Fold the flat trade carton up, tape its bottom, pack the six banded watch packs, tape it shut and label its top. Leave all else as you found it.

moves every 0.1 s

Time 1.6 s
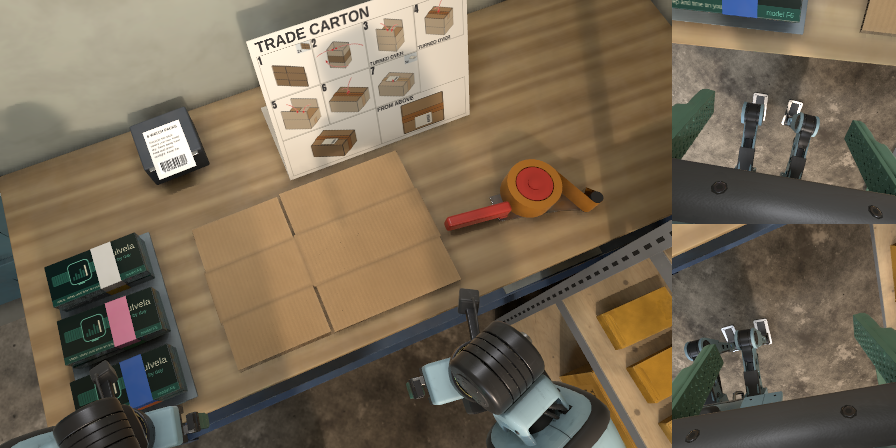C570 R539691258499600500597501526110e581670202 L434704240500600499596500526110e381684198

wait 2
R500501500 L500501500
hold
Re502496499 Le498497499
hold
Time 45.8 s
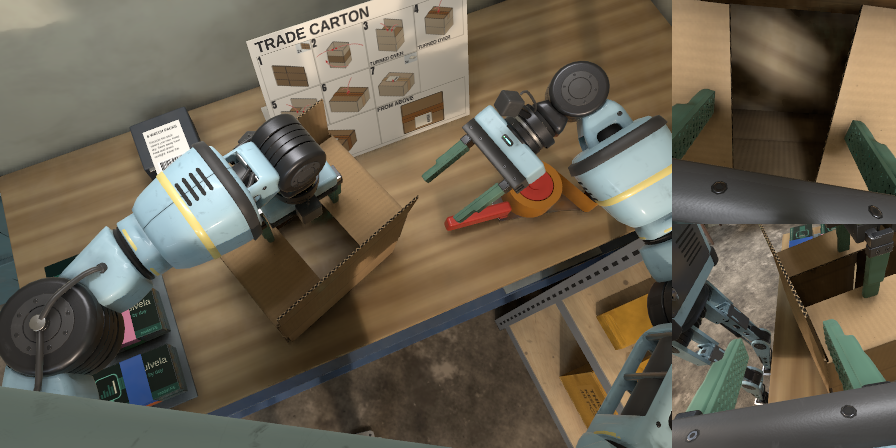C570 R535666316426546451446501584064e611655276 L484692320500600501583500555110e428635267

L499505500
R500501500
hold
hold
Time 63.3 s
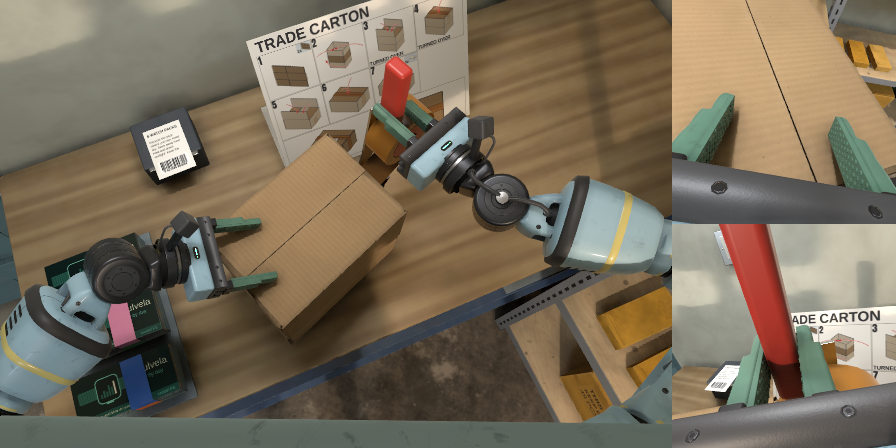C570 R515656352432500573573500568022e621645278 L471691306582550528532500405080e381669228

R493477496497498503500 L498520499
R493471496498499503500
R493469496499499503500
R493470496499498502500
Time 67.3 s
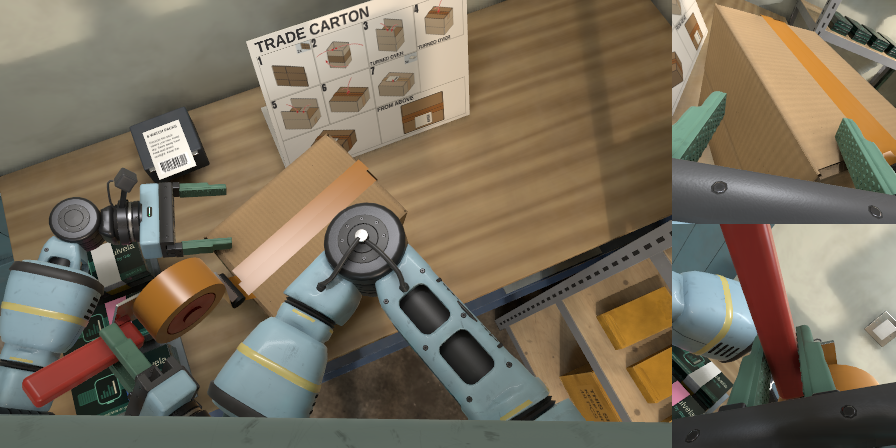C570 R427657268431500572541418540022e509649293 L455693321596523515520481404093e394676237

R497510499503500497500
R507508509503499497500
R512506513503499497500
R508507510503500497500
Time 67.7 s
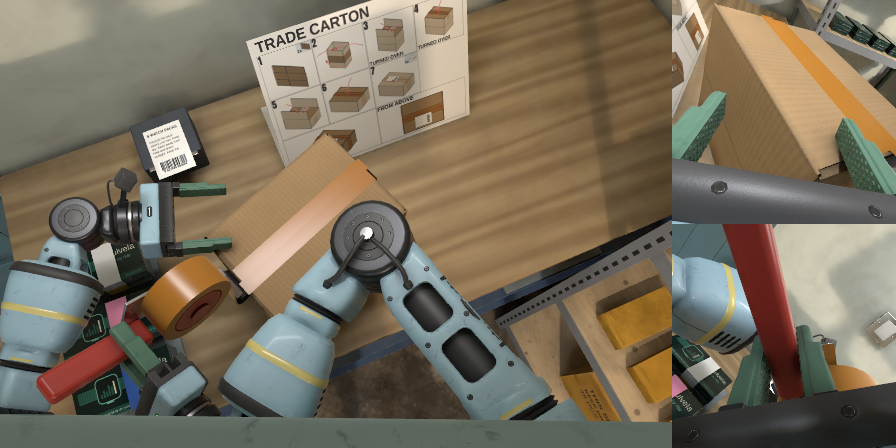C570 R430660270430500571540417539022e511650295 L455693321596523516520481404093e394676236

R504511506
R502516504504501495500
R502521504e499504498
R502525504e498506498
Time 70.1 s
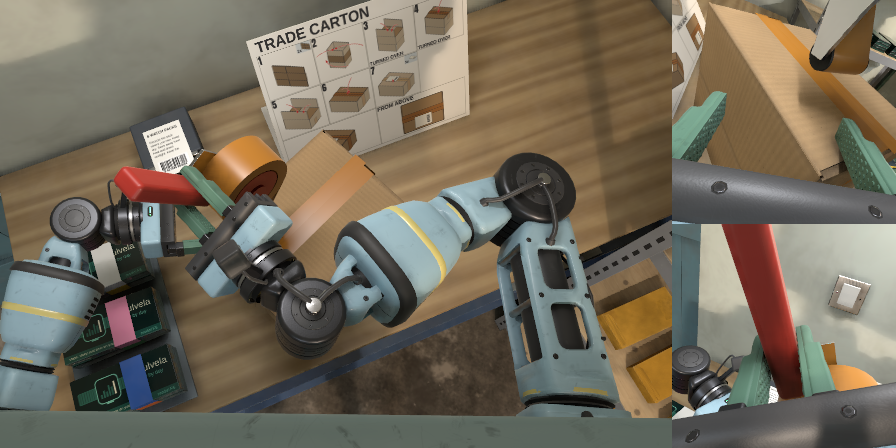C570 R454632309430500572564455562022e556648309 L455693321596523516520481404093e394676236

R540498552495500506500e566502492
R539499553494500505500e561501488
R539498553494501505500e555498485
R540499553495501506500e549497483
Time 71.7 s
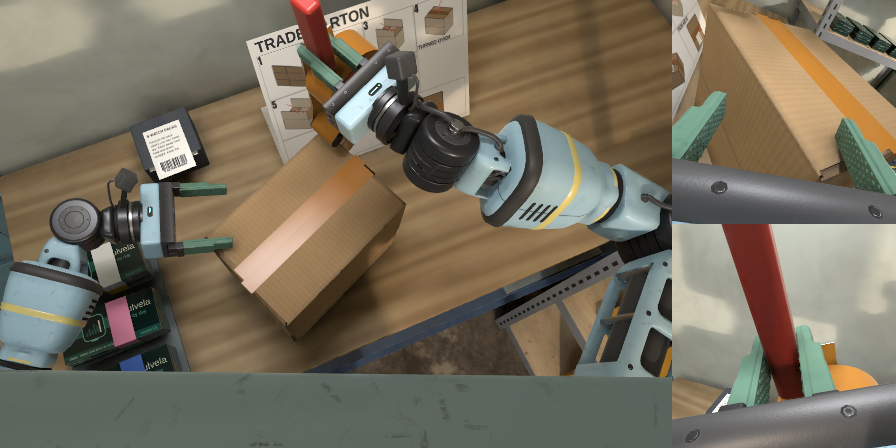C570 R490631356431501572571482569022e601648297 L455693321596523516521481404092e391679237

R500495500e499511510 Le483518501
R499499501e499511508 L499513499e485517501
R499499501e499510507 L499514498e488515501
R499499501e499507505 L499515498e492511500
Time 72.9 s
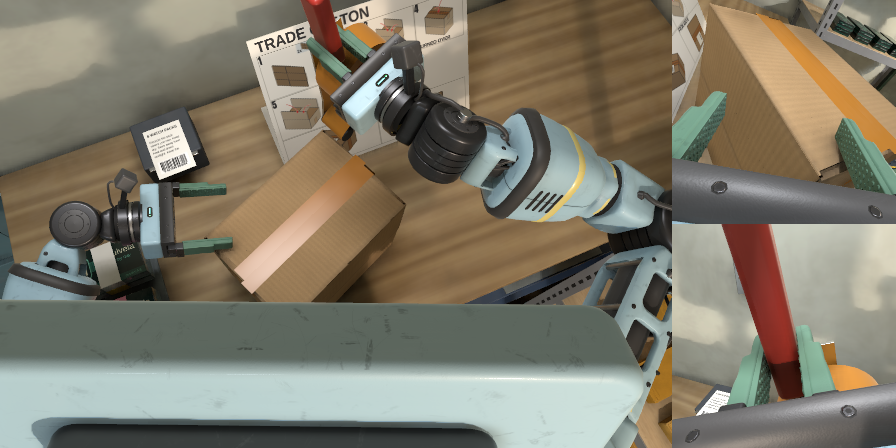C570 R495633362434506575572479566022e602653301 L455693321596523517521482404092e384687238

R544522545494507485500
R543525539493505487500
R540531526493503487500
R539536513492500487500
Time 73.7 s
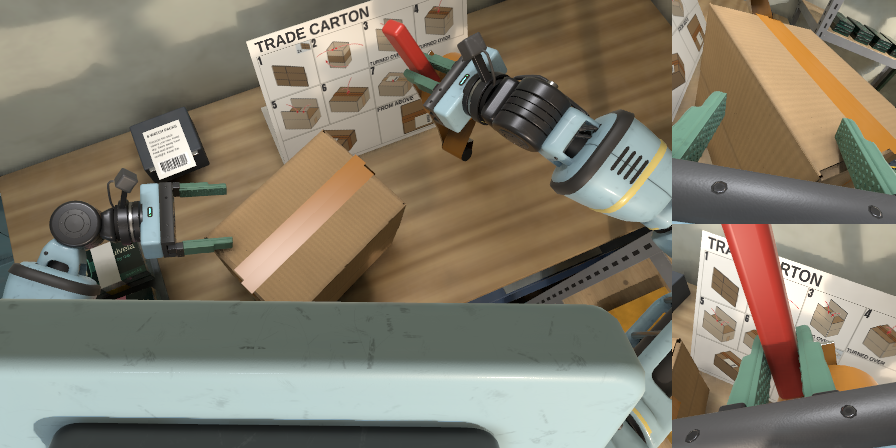C570 R530666370443548567560468573022e618649285 L455693322596523517521482404092e384687238

R535554477491492484500
R536553476490491482500
R535553476490489480500
R536554476490487478500
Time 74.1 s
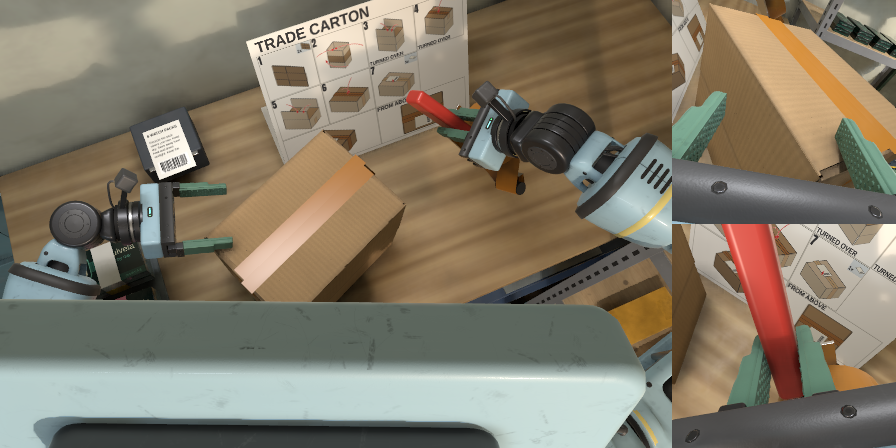C570 R546689360450570551539466586022e625650276 L455693322596523517521482404092e384687238

R538553476490485476500
R539553475489483474500
R539552475487481472500
R540552474484479470500
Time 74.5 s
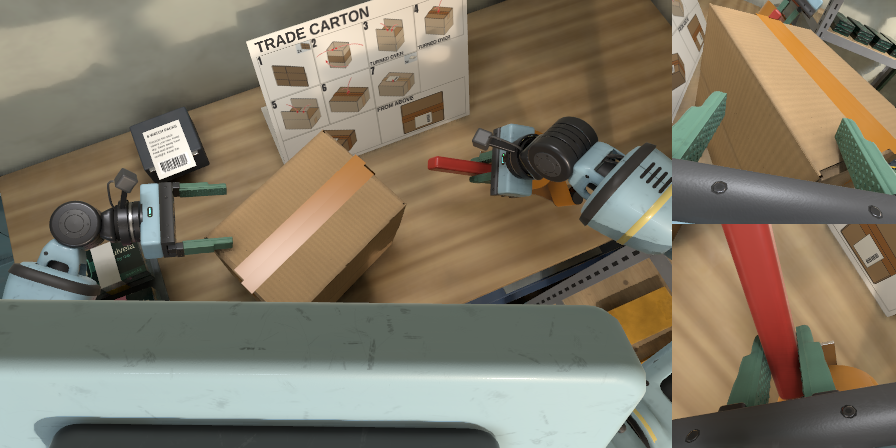C570 R563713348472593525503475597022e626651274 L455693322596523517521482404092e384687238

R540551474482478470500
R538550476481479472500e486508521
R525547485487486481500
R508540497
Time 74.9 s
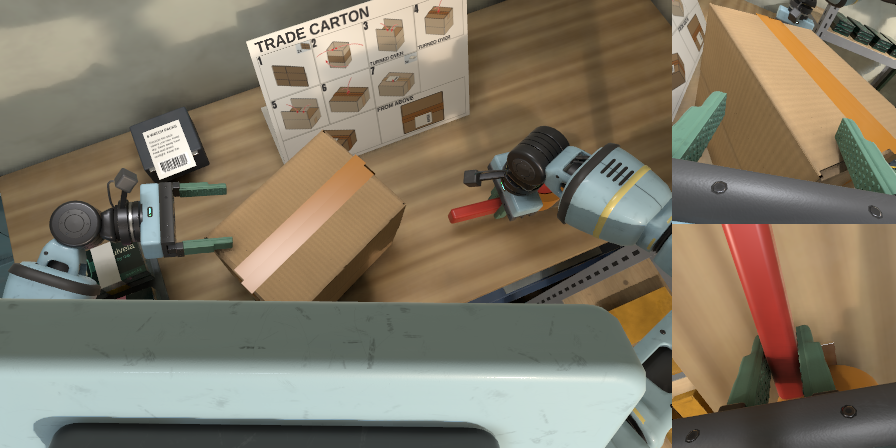C570 R576734340499600499474500596022e621654281 L455693322596523517521482404092e384687238

R501531500
R500520501501500499536
R499509501
hold
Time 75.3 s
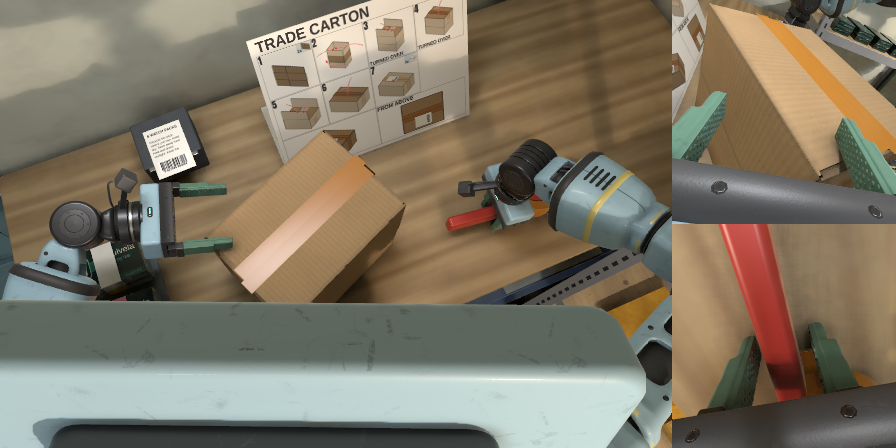C570 R576741340499600500474500596049e619657283 L455693322596523517521482404092e384687238

hold
R500501501
hold
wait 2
R499477501500500500522 L493504495
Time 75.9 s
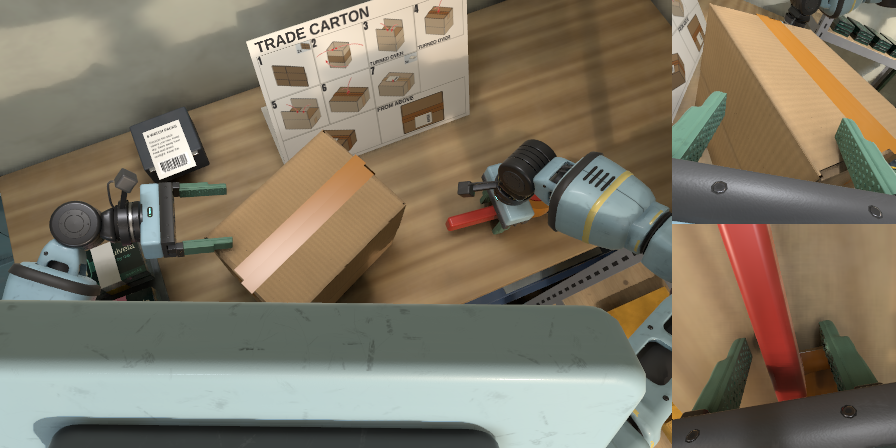C570 R576742340500600500474500596058e619657283 L455693322596523517521482404092e384687238

R497455502499500500500 L487495492502501506488
R490453503498499503500 L486488488503499505500
R483464504496496504500 L489485485506498505500
R479476506494488495500 L493494480518498514500
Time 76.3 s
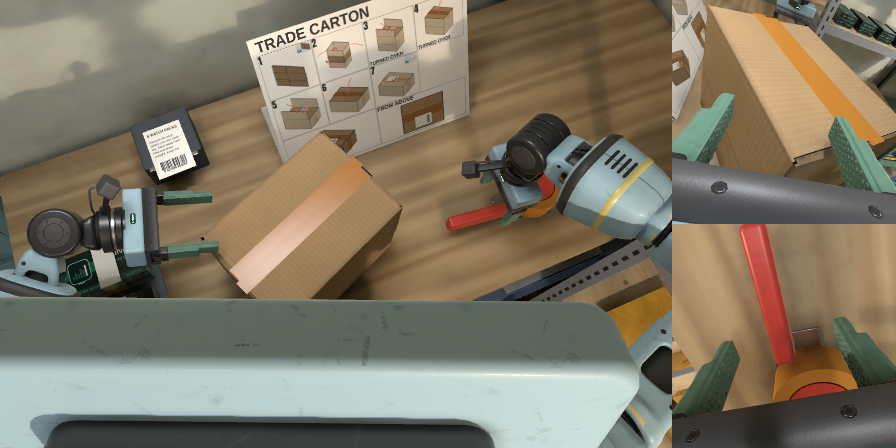C570 R572724341496600497471501596080e620654283 L450689317594528519523486404080e378685233

R476485508493480484500e468501537 L495501477531499524500e472489471
R474489510492477477500e456500545 L495504475537499527500e472488467
R473488510490477474500 L495503475537500525500e476491465
R473489509485480475500 L497502475534500521500e481494465
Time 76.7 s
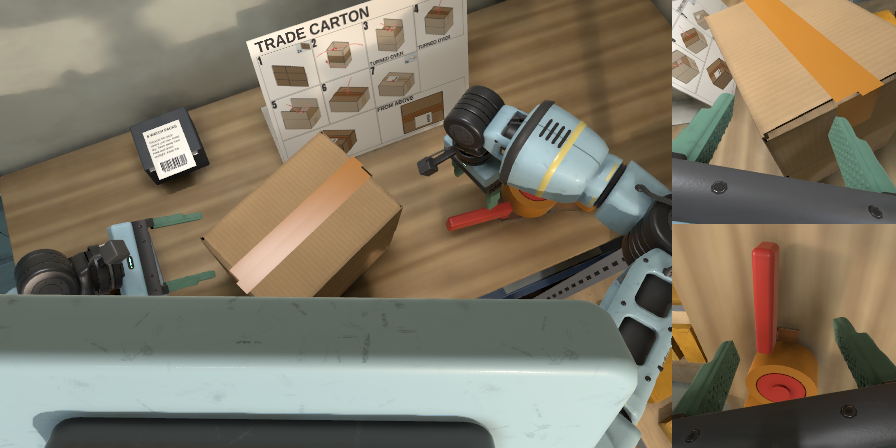C570 R561717345528595489446525580080e602654300 L448689306580546540519543412080e367680219

R473489508481485477500e432494539 L498503476529499517500
R471489507478493486500e433488531 L500505480522497511500
R470489506476501497500e438488522 L502508483515495505500
R468491504476507511500e451491513 L505512486506493498500
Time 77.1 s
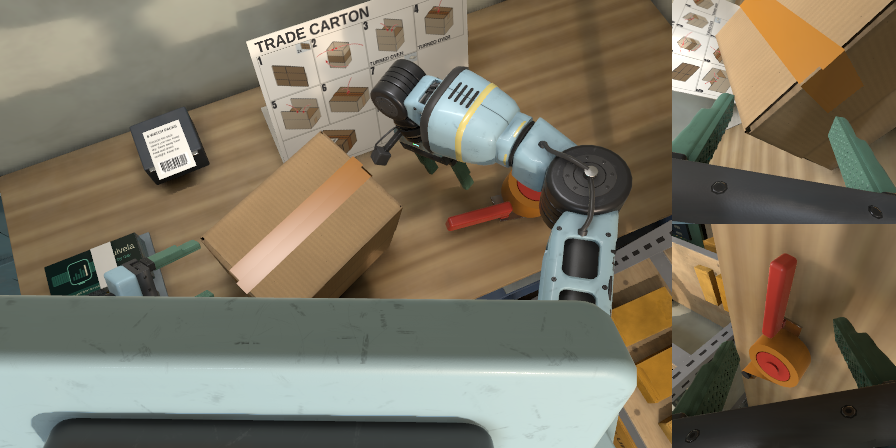C570 R550713348550581469445557561080e574650313 L448690298570543557511572432080e362680206

R464492504479513522500e461497508 L507515488497491492500
R461492505482517532500e473507505 L509518491490490487500
R458491506483518540500 L511522494485488482500
R458493505485518544500 L512525496480487477500
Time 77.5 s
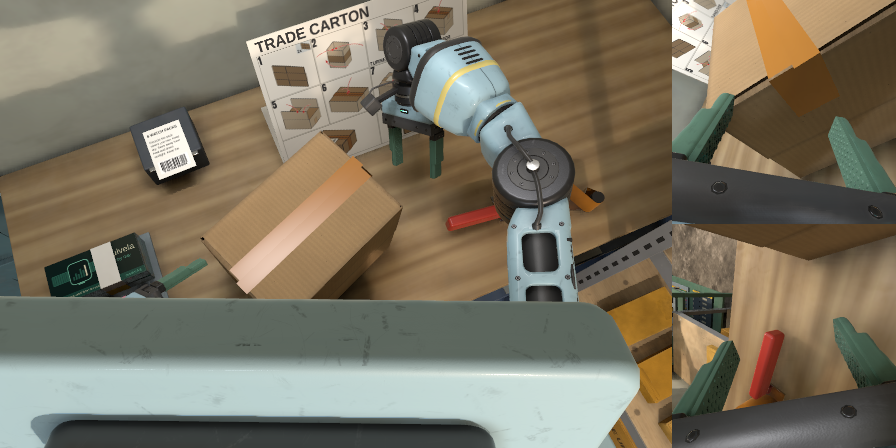C570 R531708350501576436432548556080e561653316 L452698293567537564535561429080e365689200

R461496503487518547500 L512526496477486474500
R465503498488516547500 L512526496476484472500
R471511492489513546500 L513526496475483470500
R481512491492509534500 L509519498481487477500
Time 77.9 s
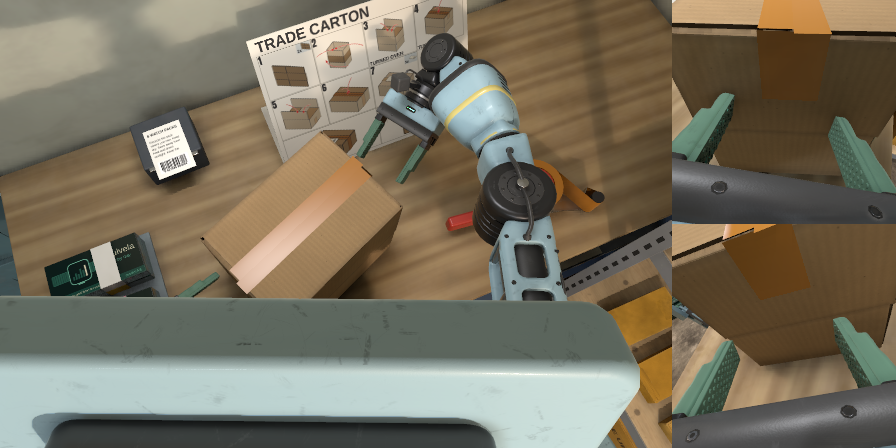C570 R515708349442542430425508566080e560668314 L457709291566533567568512428080e374704194

R493506496496505515500 L503508499492494489500
L500502500
hold
R501502500500500500500
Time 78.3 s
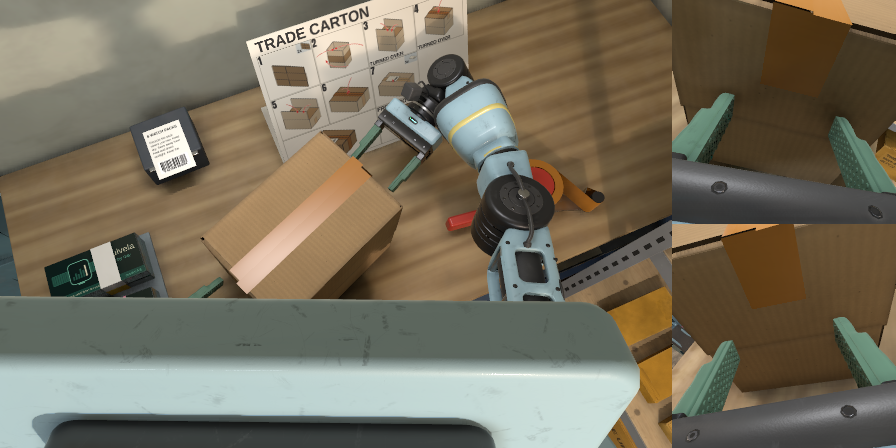C570 R514709348434531431428500569080e561672312 L458712291566531569572500431080e377707192

hold
R498502498499500501500 L501501501
R490506491496501503500 L504506505503501497500
R484510486495501505500 L508510510505502495500
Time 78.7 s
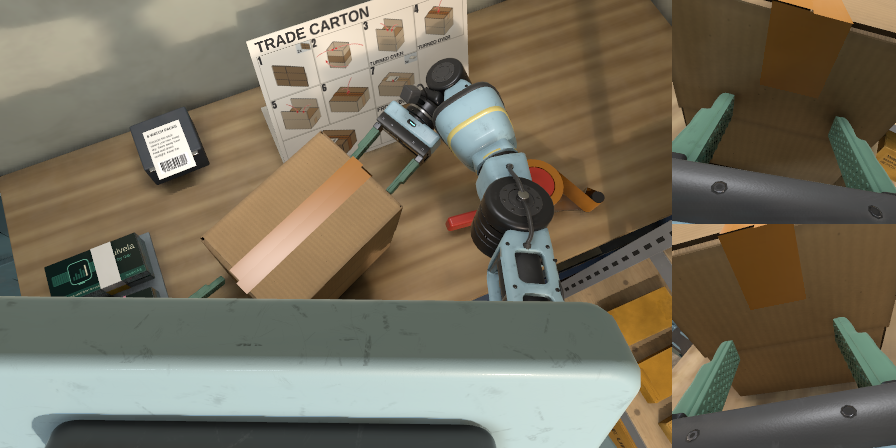C570 R512711347433528431428500570080e562674312 L459713292567529569572500430080e378707192

R486508487496501504500 L509507511504501496500
R489501489 L507501510502501498500
R493494486500503500500 L501493509500504500500
R493486482500505500500e548503487 L495485511500506501500
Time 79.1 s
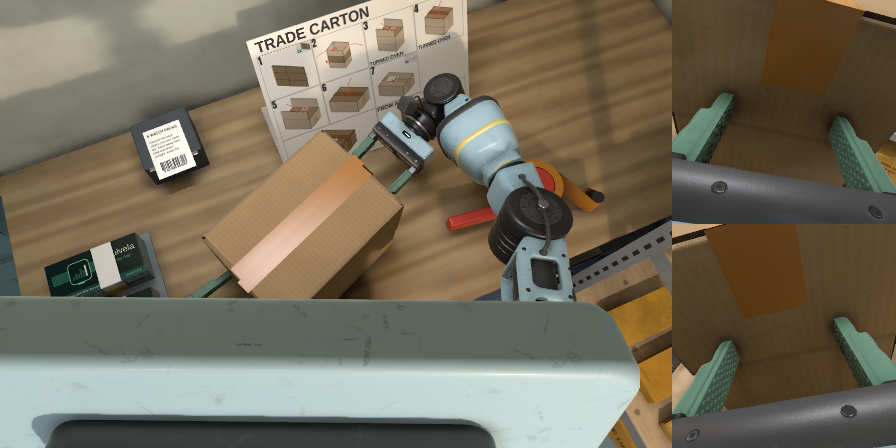C570 R509711344428524434432500574080e572676309 L460713294571524566568499427081e375704196

R494481480497506498500e544502485 L495480511498507498500e488481520
R493482479491506494500e532502487 L495482510493507494500e498493515
R491482479487506491500e524502488 L495482510488506490500e504501513
R490484479481506489500e518504489 L495484510483506487500
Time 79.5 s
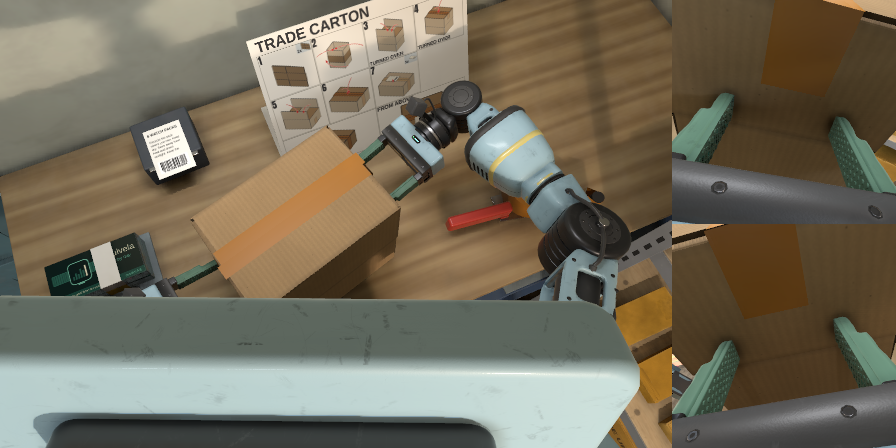C570 R511703338422524442443513581080e589677303 L455705296581524553557486419081e370698201

R490483479475507487500e515505489 L495484510478506483500
R489487480470507485500e509511490 L497486509474505480500
R488491482466506485500e502516491 L499491506470502479500
R486497484462505485500e496522491 L501496503467498477500
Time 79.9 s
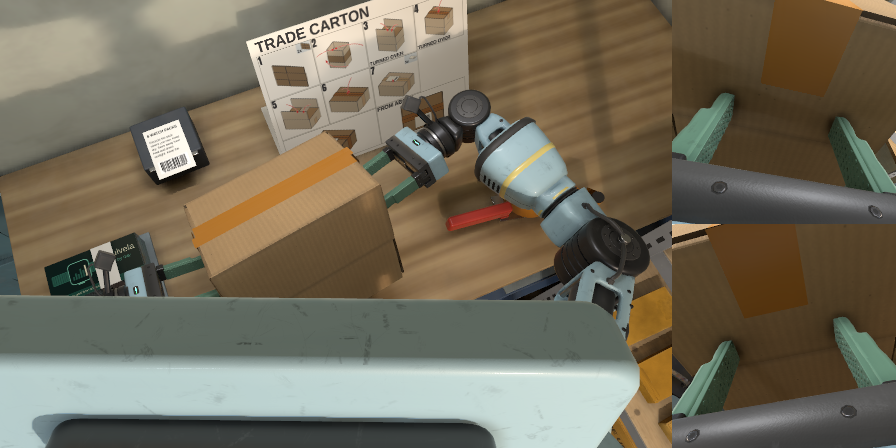C570 R510698333419517443461557572080e594680298 L450700298591516537539442428081e372698206

R484501486460505485500e491527491 L503502500465494476500
R483506487458506483500e493529488 L504506499463492475500
R483505487457508482500e498526485 L504506499461490475500
R483507487457509481500e503522482 L505507498460490477500
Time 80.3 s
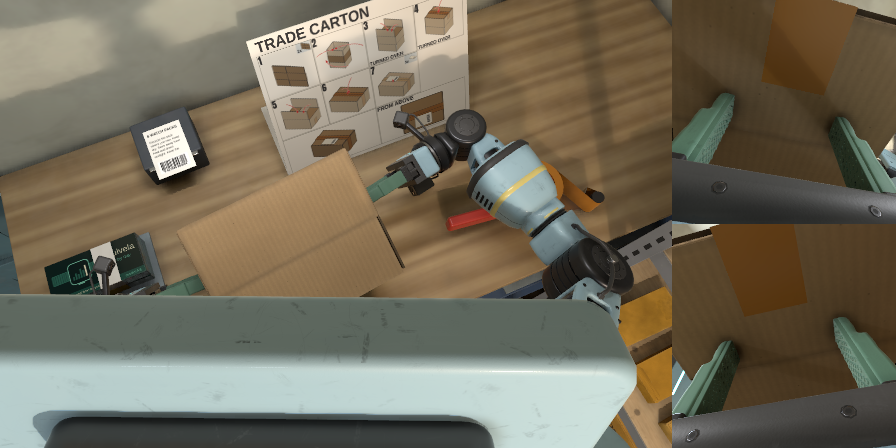C570 R507699330415503447487596526080e593690293 L447701297590501543513404474081e372700201

R484506488458510479500e508515483 L506507497459490478500
R484506488459510477500 L505508497458490479500
R484506489460510476500e514497491 L504507496457491481500
R484506489462509475500e511494495 L504506496457492483500
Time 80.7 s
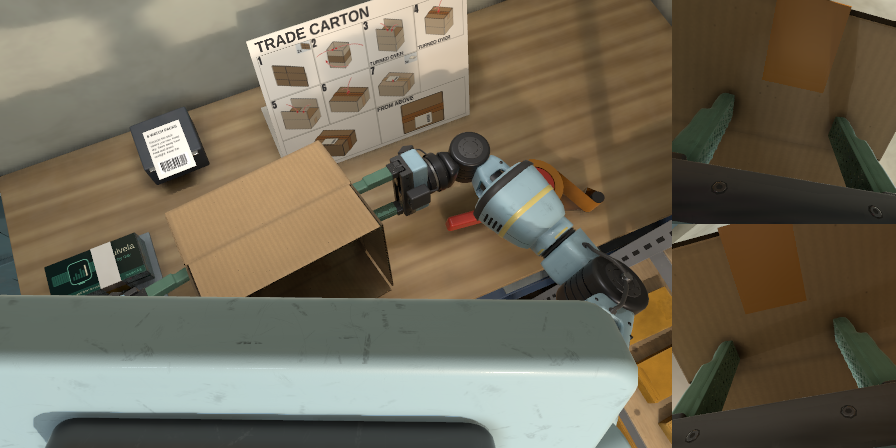C570 R505702328409505460520592466080e599692287 L444704295583503556480408534081e367694194

R484506489463507475500 L504506496458494484500
R484507488465505476500 L504508496459496485500
R484509489466504477500 L504510497461498485500e491477513
R484514490469501479500 L506515495465499485500e497492509
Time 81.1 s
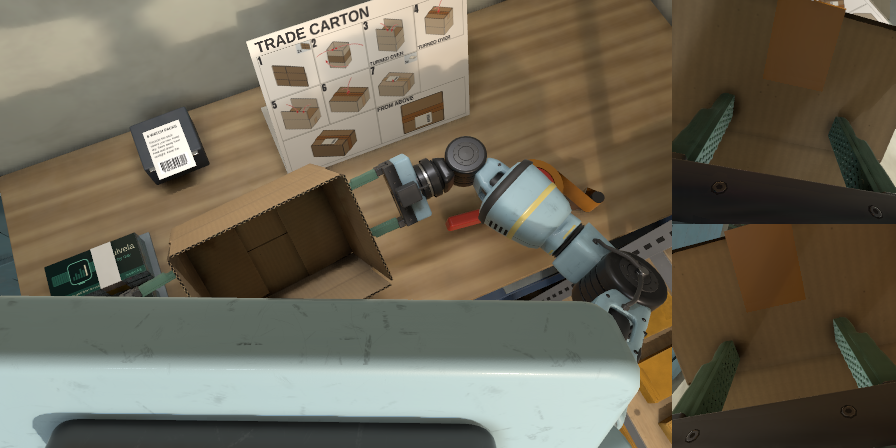C570 R503705326410518462542550424080e602686289 L441707293580517557457450575080e360682195

R483519492472499481500 L507519494469498486500e501500506
R481521494475497484500 L507521492473497487500e502504502
R479520496478495486500 L508520491477496487500e504508498
R479521496485493491500 L509520490484495491500e504511494
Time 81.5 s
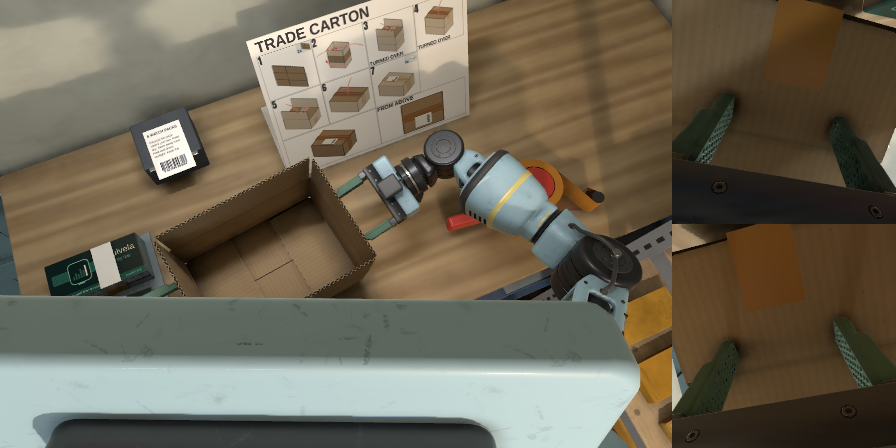C570 R499714326418525449554506416080e593687295 L439716289580524555445493583080e360683193

R478517496493493497500 L510515490494494496500e504510492
R480516497498493500500 L512514491499494498500
R483514499500493500500 L514512494500494499500
R491510502501496499500 L508507494499497501500
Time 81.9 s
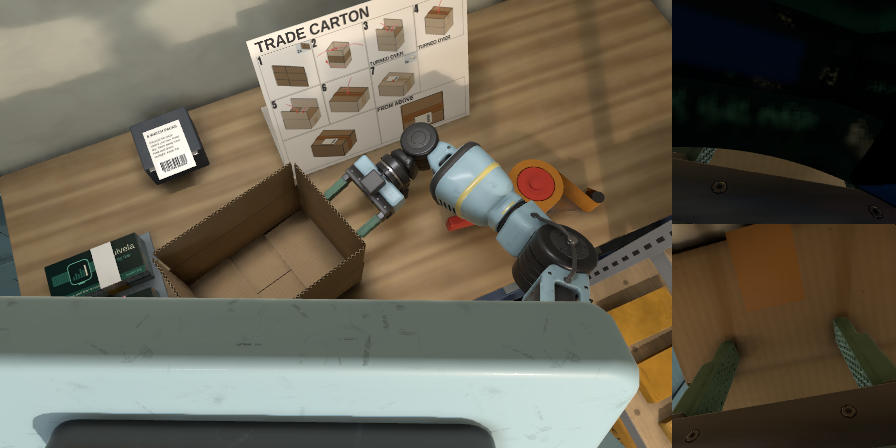C570 R495720327424524439563500422080e580689300 L440722284575525561437500578080e362686187

R501503506502499497500 L498500491498500502500
R506501507503501497500 L495498491498501502500
R505499506
hold
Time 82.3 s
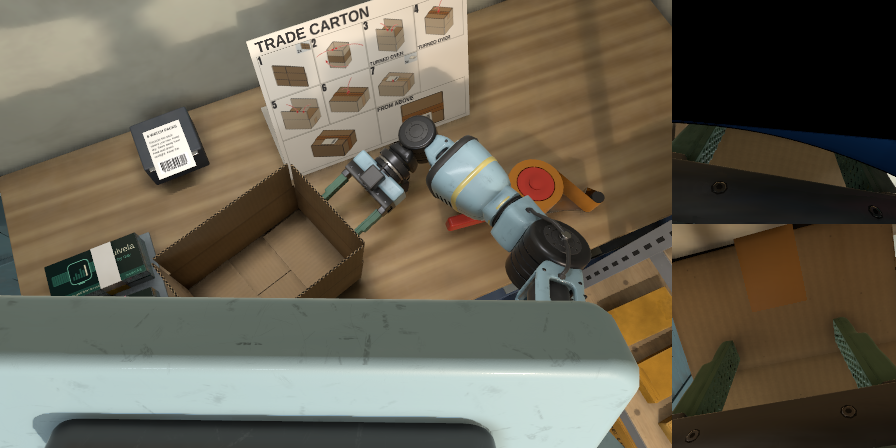C570 R496721330427527438565500424080e579688302 L439723281573528562435500576080e360682185

L500500500
hold
hold
R501500499
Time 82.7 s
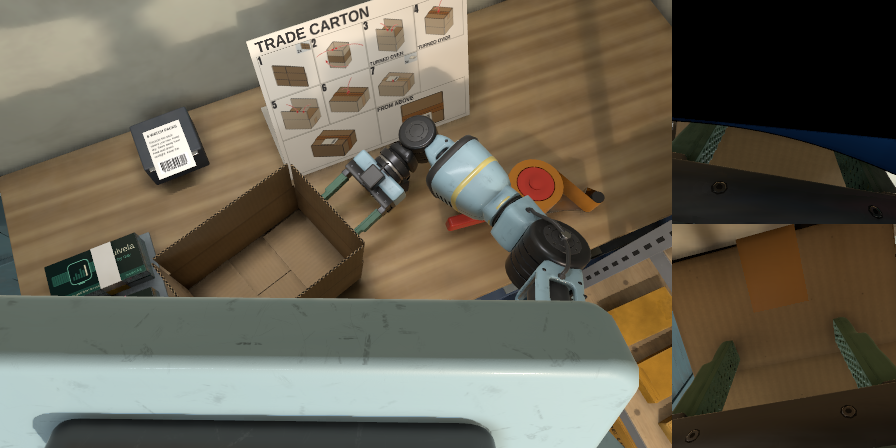C570 R496721330426528438564500423080e579688302 L439723281573528562435500576080e360682185

R501499499
hold
hold
R500500499
hold
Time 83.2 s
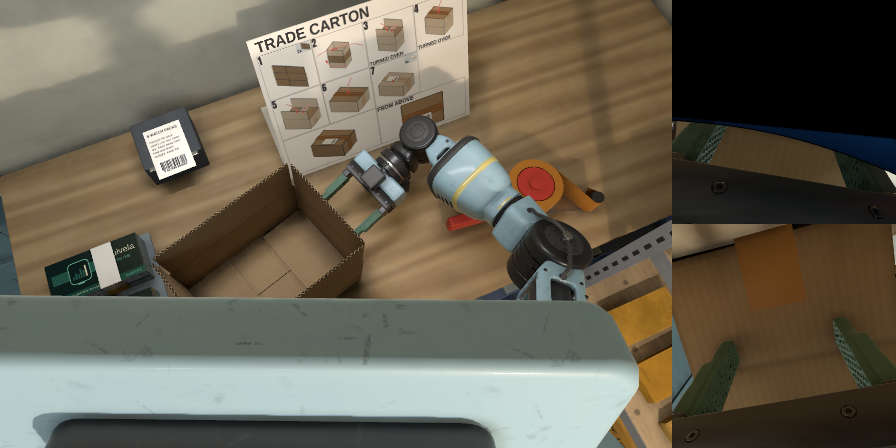C570 R496721330426528438564500423080e579688301 L439723281573528562435500576080e360682185

R502496501 L497494498
R506484505 L490478492
R509474508501499500480 L485467487502504503520
R510473506503497500500 L487477486507515513500
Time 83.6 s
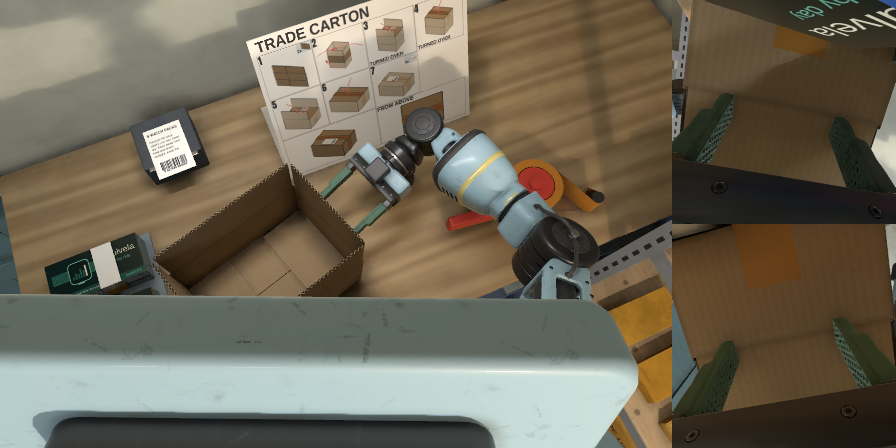C570 R499714332427528438565501424074e581686302 L435715278574528561437498578083e357675181

R509477503507495498500 L492491489513525522500
R508486502515492492500 L493499491517529528500
R507491501523489487500e506473509 L492501492520529532500
R507492500526488486500e505471509 L491502491522529534500
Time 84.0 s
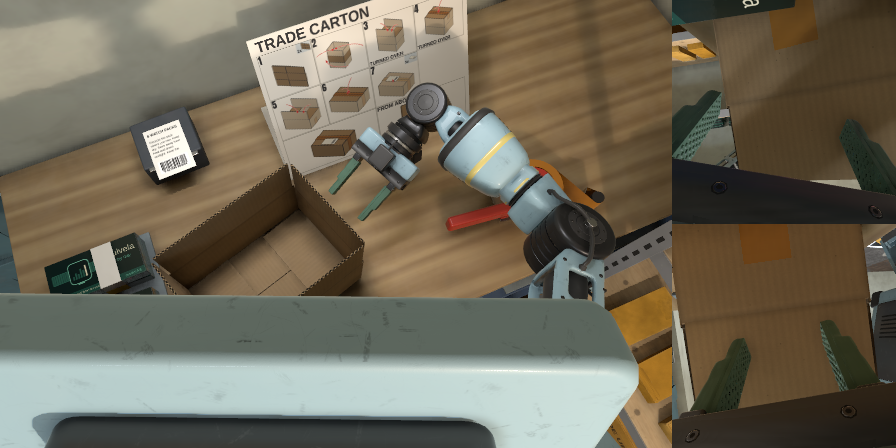C570 R502707332438549438574509433060e584677305 L431712274579548539480460590100e355669184

R507492500527487486500 L490503491522529534500
R507492501528487487500 L488503493522530535500
R507492502528486489500 L487503494522530535500e498488512
R507490502529485491500 L487502494521532534500
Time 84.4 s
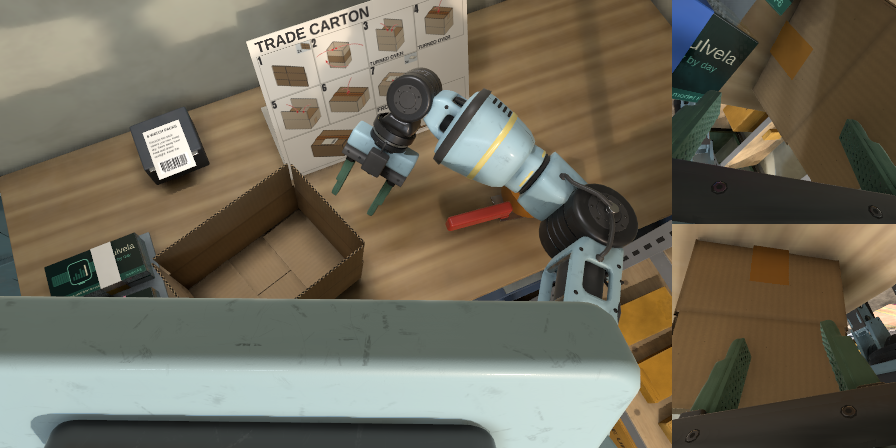C570 R505704332461581456587517455060e586667307 L426714270561575527545439565100e354664189

R506489502528483492500 L487501494519533533500
R505488503527481494500 L487500495517534532500
R504488502524478496500 L487501495514535530500
R504488501518477498500 L487500494511535527500
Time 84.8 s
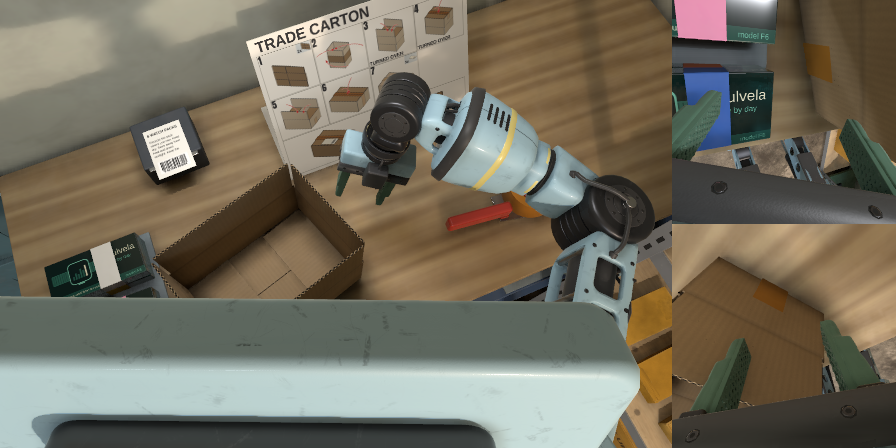C570 R508699333478596485597521490060e588661308 L421714268534591524592463513100e354662194

R504487499512477499500 L487499494508535525500
R503486498508477501500 L489499494505536522500e500492512
R502487497504478502500e503492500 L489499494502535519500
R502488496501480503500 L489499493498534516500
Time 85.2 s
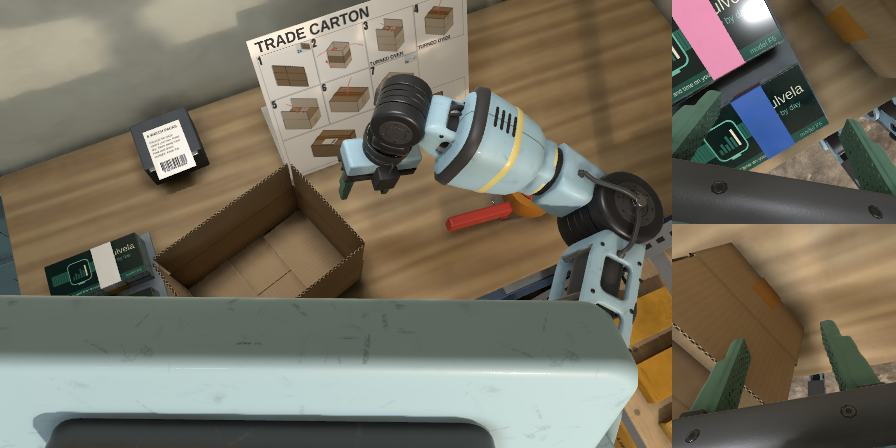C570 R509694333481598492595521522060e589658308 L416714265516597521594492466100e354659198

R502486496499481504500 L490498492496534514500
R502487496498482504500 L490499492494533511500
R502486496498483505500 L490499493493532509500
R502486495498483506500 L490498493492532507500
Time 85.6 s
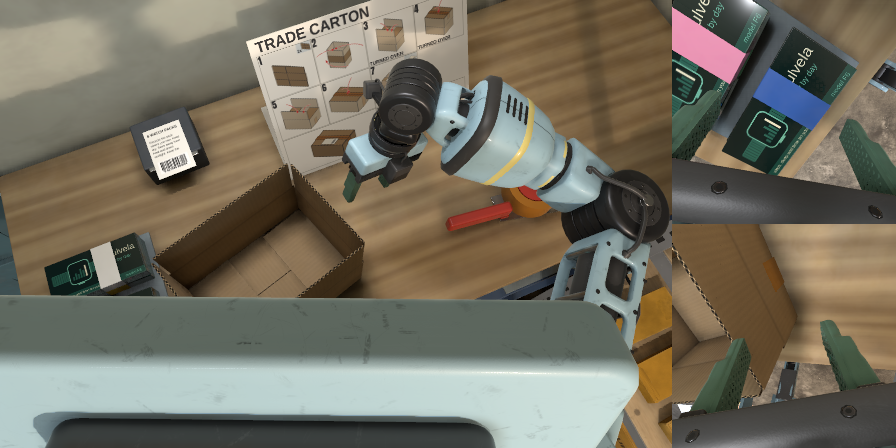C570 R510688331478596484582527551060e589657308 L411713262504600508560504420100e355657202

R501488496498485505500 L492498493492528505500
R501494498498491503500 L495499496495516503500
R500498499
hold
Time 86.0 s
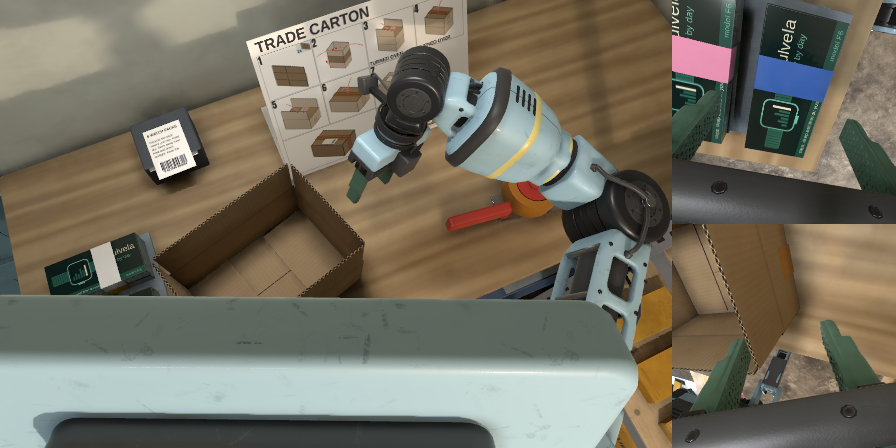C570 R510684329475594479572533561060e589657308 L408712260500600500537500407100e355657204

hold
L503519498500499500500
L506538497e502513501
L506544497e503515502
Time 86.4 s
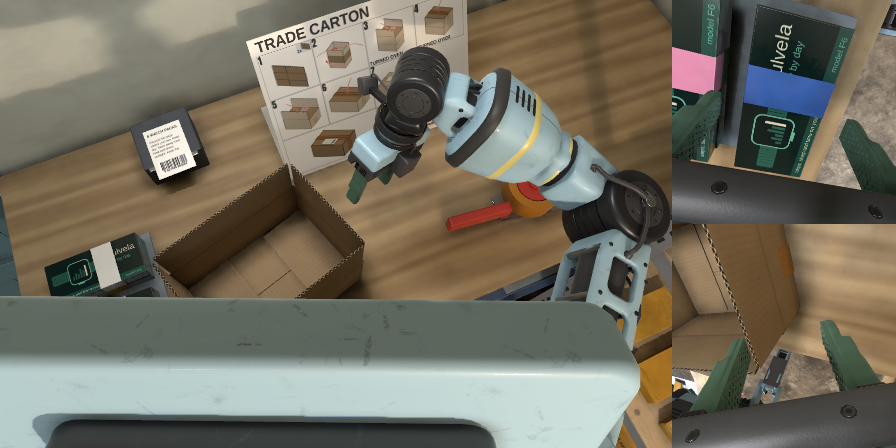C570 R510684329475595479572533561060e589656307 L410723259500600499538500407100e356660205

L504539498501499500496
L501528500
R500500500 L500515502500500500470
L500507502500500500500
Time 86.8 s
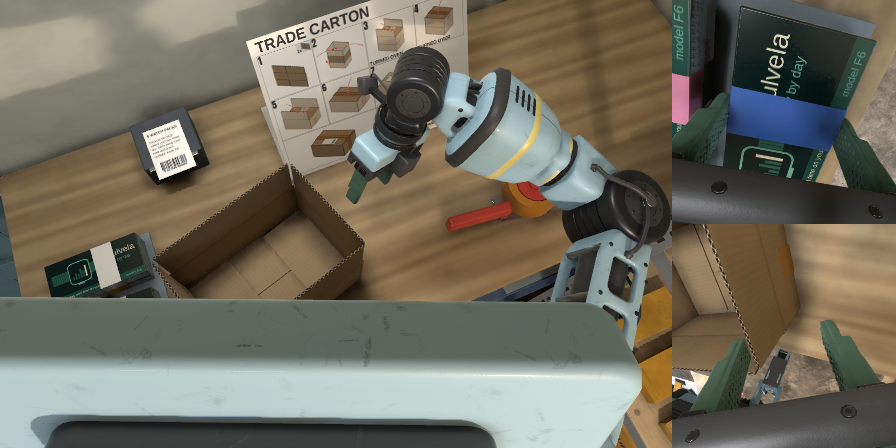C570 R510684329475595479572533561060e589656307 L411733259500600499538500408082e357665205

hold
hold
L500498500
L500481501
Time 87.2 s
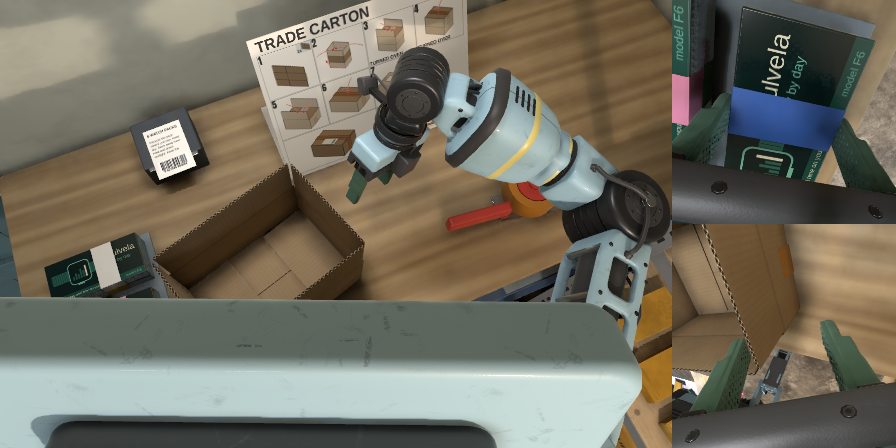C570 R510685329475595479572533561060e589656307 L411732259500600499539499408080e357665205

L501459502501498500500
L504446503501490500500
L507445505501482499500
L509442509502477499500e501475514
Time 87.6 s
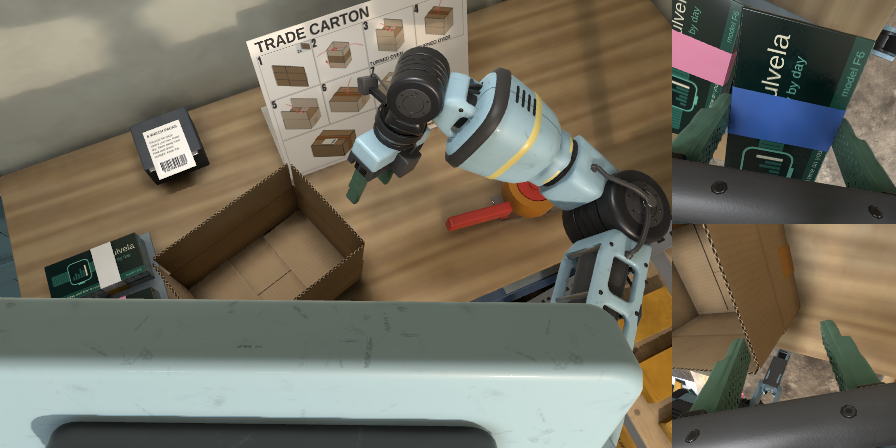C570 R510684329475595479572533561060e589656307 L412712260500600502552501414080e356658207

L511442511503474499500e503473517
L514445513503472499500e506475522
L518450517503472499500e510476528
L524462522503473499500e515479535
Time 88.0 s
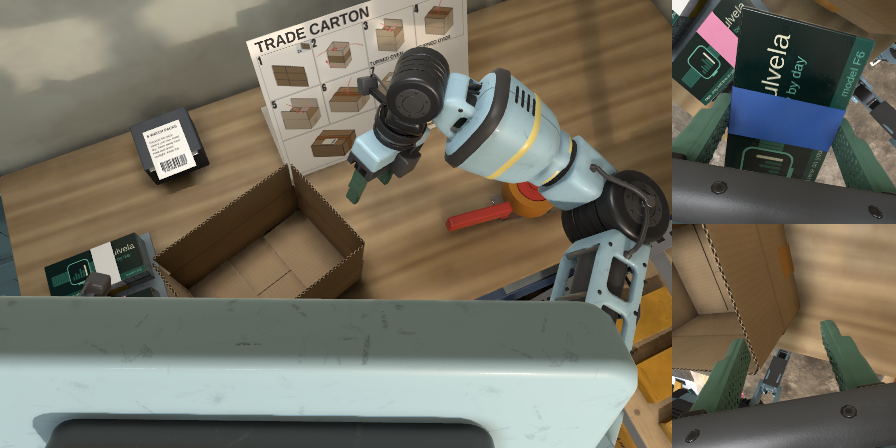C570 R510684329475595479572533561060e589657308 L420686268500600507584504447080e359647216

L529471529503473499500
L536484535503473499500
L541492539503473499500
L544497541503472499500
